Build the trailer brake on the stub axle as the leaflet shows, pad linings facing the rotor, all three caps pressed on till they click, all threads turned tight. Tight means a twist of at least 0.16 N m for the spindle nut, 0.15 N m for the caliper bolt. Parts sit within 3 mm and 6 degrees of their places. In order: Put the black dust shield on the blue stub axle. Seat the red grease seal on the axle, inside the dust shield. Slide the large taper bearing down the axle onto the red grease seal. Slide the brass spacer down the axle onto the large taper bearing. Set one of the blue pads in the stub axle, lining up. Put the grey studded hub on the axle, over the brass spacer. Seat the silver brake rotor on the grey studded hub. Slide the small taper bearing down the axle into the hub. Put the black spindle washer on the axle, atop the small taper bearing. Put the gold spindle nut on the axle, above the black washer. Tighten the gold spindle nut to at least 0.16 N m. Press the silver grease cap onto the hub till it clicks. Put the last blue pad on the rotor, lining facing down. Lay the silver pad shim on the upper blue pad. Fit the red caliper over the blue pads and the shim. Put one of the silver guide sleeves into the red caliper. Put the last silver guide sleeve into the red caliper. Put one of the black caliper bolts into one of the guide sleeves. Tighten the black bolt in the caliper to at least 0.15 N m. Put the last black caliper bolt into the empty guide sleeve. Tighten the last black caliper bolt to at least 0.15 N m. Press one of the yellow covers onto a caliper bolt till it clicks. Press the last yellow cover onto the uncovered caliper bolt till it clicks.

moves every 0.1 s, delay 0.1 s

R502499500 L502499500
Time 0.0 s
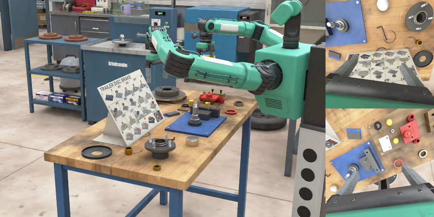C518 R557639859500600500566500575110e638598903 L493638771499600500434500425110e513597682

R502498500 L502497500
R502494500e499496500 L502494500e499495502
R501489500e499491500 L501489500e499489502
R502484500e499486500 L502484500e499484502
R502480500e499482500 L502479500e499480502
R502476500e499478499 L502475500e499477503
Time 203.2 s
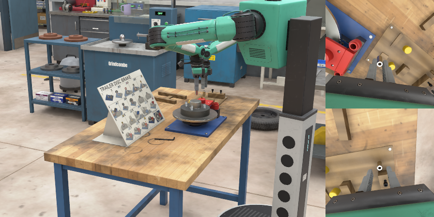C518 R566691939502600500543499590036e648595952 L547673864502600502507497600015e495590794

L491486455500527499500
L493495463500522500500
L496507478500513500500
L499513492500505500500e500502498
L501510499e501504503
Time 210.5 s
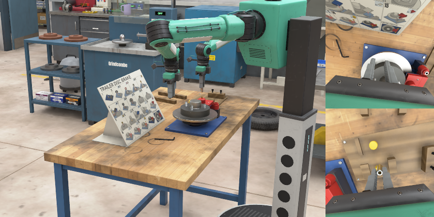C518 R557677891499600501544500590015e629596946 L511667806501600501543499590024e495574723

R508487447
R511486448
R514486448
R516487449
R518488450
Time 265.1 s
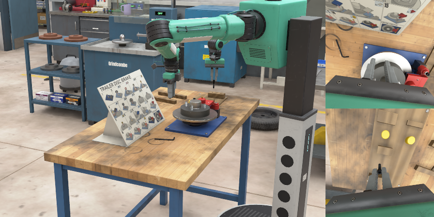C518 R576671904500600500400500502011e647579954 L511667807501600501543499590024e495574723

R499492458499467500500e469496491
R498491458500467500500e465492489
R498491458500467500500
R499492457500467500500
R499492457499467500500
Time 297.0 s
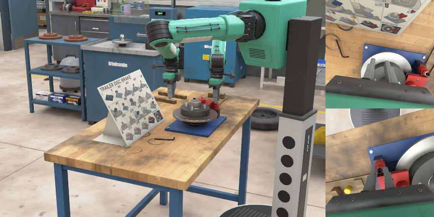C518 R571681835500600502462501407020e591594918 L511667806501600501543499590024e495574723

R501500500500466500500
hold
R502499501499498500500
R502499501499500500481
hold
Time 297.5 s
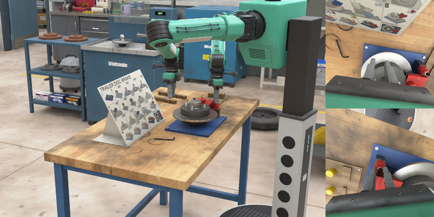C518 R571682835500600501503501400018e588588916 L511667806501600501543499590024e495574723

hold
hold
R501500500501504500500
R501500500501522500500
R501500500500541500500
R501500501500552500500
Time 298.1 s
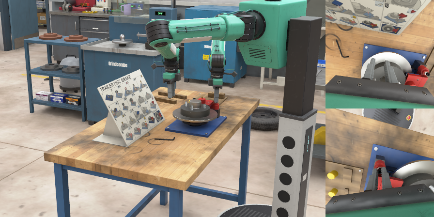C518 R571682835500600501490501401011e589589916 L511667806501600501543499590024e495574723

R501500501500554500500
R501500501501554500500
R500500501501554500500e511521504
R500500501500554500500
R500500501500554500500
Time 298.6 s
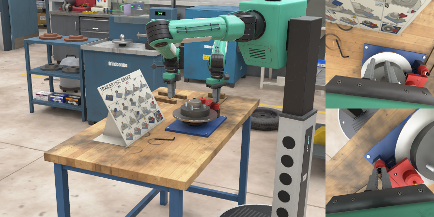C518 R571682835501600501413501451011e595601919 L511667806501600501543499590024e495574723

R500500501500554499500
R501500501500554499500
R501500502500554499500e514523501
R501500502500555499500
R501500502500555500500
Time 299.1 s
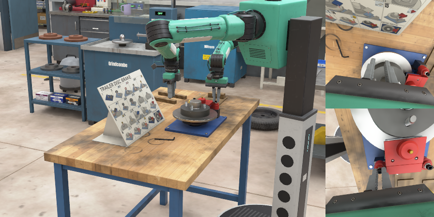C518 R571682835501600500411501545011e602614921 L511667806501600501543499590024e495574723

R501500502500554500500
R501500502500554499500
R501500501500550499500e515522495
R501500501500533499500
hold
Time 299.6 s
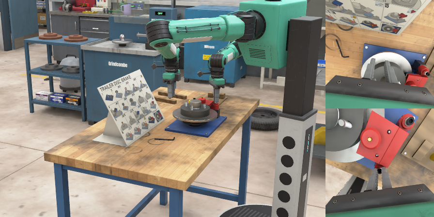C518 R571682835500600499486501599011e611627919 L511667806501600501543499590024e495574723

hold
hold
R501500501500525500500
R501500501500548500500
R501500501501554500500
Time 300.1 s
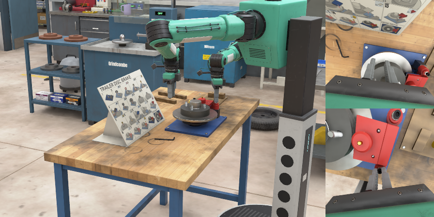C518 R571682835501600498511502599011e613631918 L511667806501600501543499590024e495574724

R501500501500547500500e514521489
R501500501500538500500
R501500501500530500500
R501500501500524500500
R501500501500519500500
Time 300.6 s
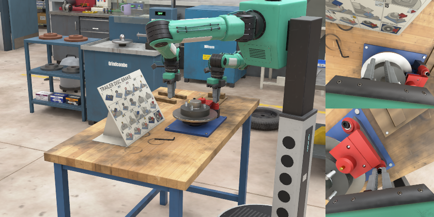C518 R571682835500600499577501564011e621642912 L511667806501600501543499590024e495574723

R501500500500517500500
R501500500500515500500
R501500500500509501500
hold
hold
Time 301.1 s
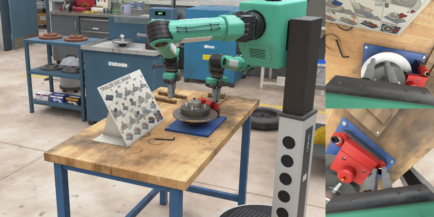C518 R571682835500600500592501540012e624646909 L511667806501600501543499590024e495574723

R501500499499500500510
R501500499499500500507
hold
hold
hold
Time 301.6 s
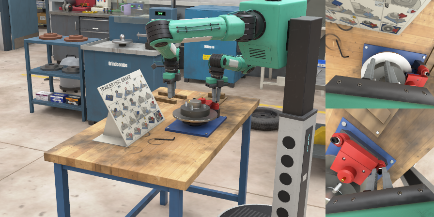C518 R571682835500600499592501540019e624646909 L511667806501600501543499590024e495574723

hold
R501500500500497501500
R502500500500482501500
R502500499500469500500e487483512
R502500499500475500500
hold
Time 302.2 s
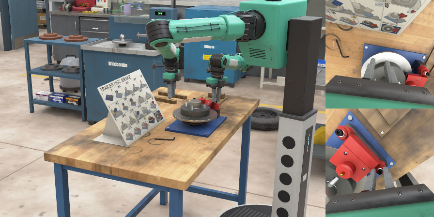C518 R571682835499600499580501559019e622643912 L511667806501600501543499590024e495574723

hold
R502500499500500500481
hold
hold
hold
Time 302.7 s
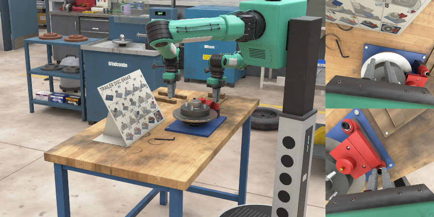C518 R571682835499600499575501566011e620641912 L511667806501600501543499590024e495574723

R501500500500501500500
R501500500500507500500
R501500500500514500500
R501500500500516500500
R501500500500516500500
R501500500499515500500
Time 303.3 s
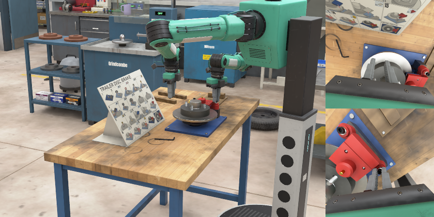C518 R571682835499600500583501556011e622643911 L511667806501600501543499590024e495574723

R501500500499514500500
R501500500500509500500
hold
hold
R501500500500501500510
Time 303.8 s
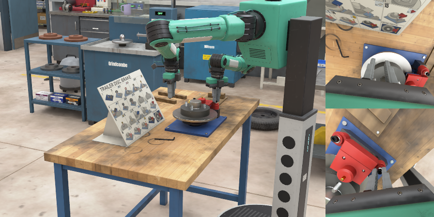C518 R571682835499600500591501541012e624646909 L511667806501600501543499590024e495574723

R501500500500501500507
hold
hold
R501499501e498496503 L502499502500499500526
R501491501e492489508 L505501511500497501500
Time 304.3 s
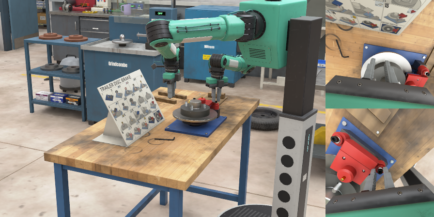C518 R571682835499600500592501540019e624646909 L511667806501600501543499590024e495574723

R502483502500499500500e487482513 L509503523500493501500
R508482511499490500500e493479521 L514505538500489500500
R515486523499480500500e506478529 L518507548500485500500
R522492533500473500500e517477536 L522508553500483500500
R526498537500469500500e524475539 L525508553500483500500
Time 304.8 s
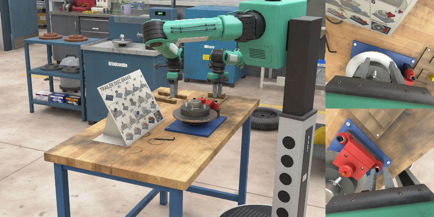C518 R573676840499600499585501553019e622637918 L516669820500600501529499596050e490576741

R527502539500468500500 L526508552500483501500
R527503538500467500500 L527508551500483501500
R526504539500467500500 L529508550501483500500
R526505539500468500500 L531509549501483500500
R527506539500467500500e543476527 L534509547500483500500e513517557
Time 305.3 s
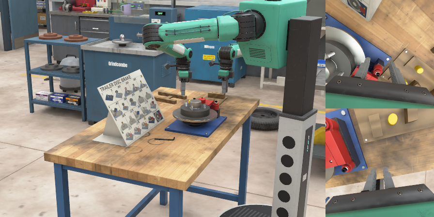C518 R587676860500600499542501591019e638624937 L529674848500600500498500600050e489585772

R526506539500467500500 L537508545500483500500e516515555
R526506539500468500500 L541509540500483500500
R525505538500468500500 L543509537501483501500
R525505537500468501500 L544511534501483501500
R523505535501469501500 L544513532501483500500
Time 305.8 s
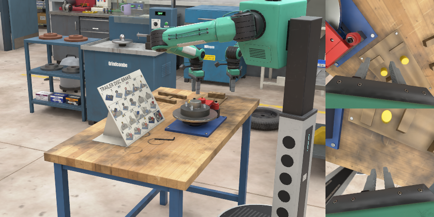C518 R601680880501600498484502599019e661610949 L549680871499600500467500594050e499594800

R519504529501475500500 L539518527500484500500e528521537
R514503520500482500500 L531523522500486500500
R507501510500490500500 L517524512501491500500
L506520503
L500511498
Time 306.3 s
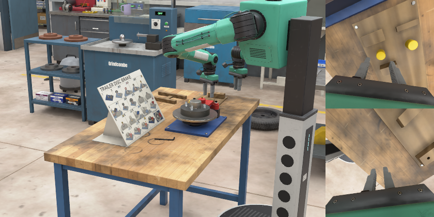C518 R610682894500600498447502585019e677601952 L567690884499600500444500583050e512605816

hold
hold
hold
L500499499
hold
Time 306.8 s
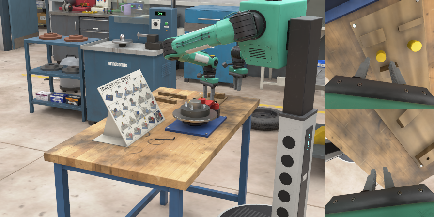C518 R610682894501600499447501585019e677601952 L567693884499600500444499583050e513607816

R499499498 L499499498
R498499497 L498499497
R499499497
hold
hold
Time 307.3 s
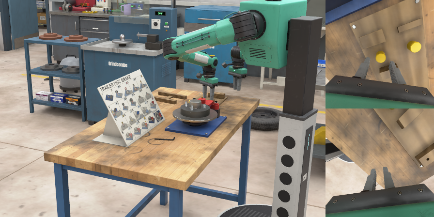C518 R609682894501600499447501585019e676601952 L566693884499600500444499583050e512607816

L500500499
L499507499
L498515499501500499500
L498517499
L498514499
L500508499
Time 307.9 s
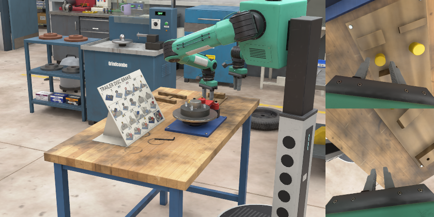C518 R609682893501600499447501585019e676601952 L566698884500600501444499583050e513610815

hold
hold
L500499499500500500460
L500499499500500500460
L500499499500500500463
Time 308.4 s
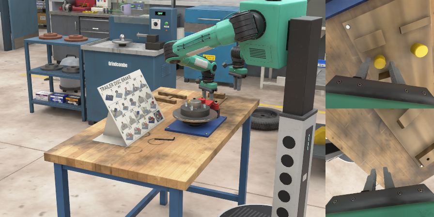C518 R609682893501600499447501585019e676601952 L566701884500600501444499583037e514611815

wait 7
L501499498
hold
hold
hold
L500490498500502500500
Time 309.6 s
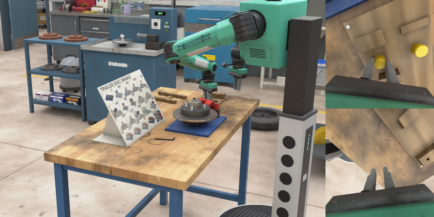C518 R609682893501600499447501585019e676601952 L566700884500600501444499583029e514611815

L498479495500506500500e492485499
L492470486500515500500e484475493
L486466475500523500500
L482466466500527499500
L479468461500529499500
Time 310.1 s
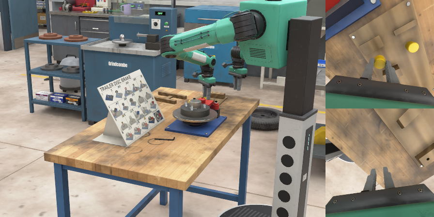C518 R609682894501600499447501585019e676601952 L563690879500600501461499592029e508602811

L478470459500530500500
L477471459499530500500e478469465
L477473459499529500500e480467463
L477476459499528499500
L479485462499526499500
